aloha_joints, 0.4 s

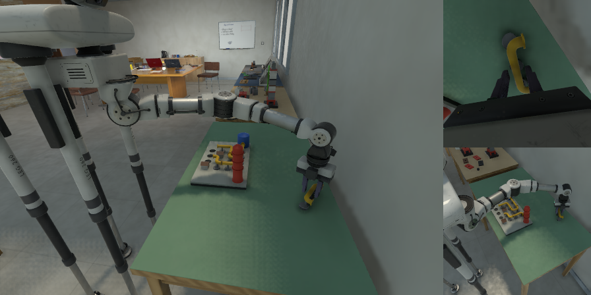R joints -21 88 98 54 87 82 -88, 908 -71 44, 1 -1 -100, 81 -58 1, 34. Torso joints 629. Base. Camera 664 -664 538, -11 87 -47, 99 10 -3
[-0.369, 1.535, 1.705, 0.947, 1.514, 1.430, -1.527, 0.31, 0.629, 0.000, 0.000, 0.000]

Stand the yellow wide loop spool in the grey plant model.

[-0.366, 1.526, 1.710, 0.940, 1.518, 1.421, -1.525, 0.00, 0.629, 0.000, 0.000, 0.000]
